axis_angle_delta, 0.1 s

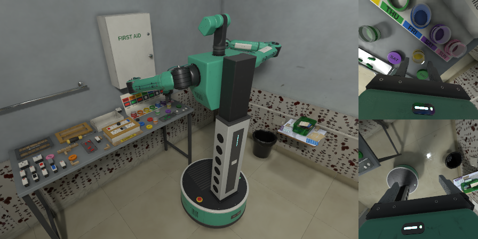R 404 -363 1075, 0 0 -100, -1 -100 0, 110. L 569 106 829, 0 -1 -100, 64 -77 0, 50. Base. Camera -867 780 1605, 75 -40 -53, -49 -87 -3

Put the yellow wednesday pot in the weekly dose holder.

right position: 0.0 0.0 0.0
left position: 0.0 0.0 -1.1
base: 0.0 0.0 0.0
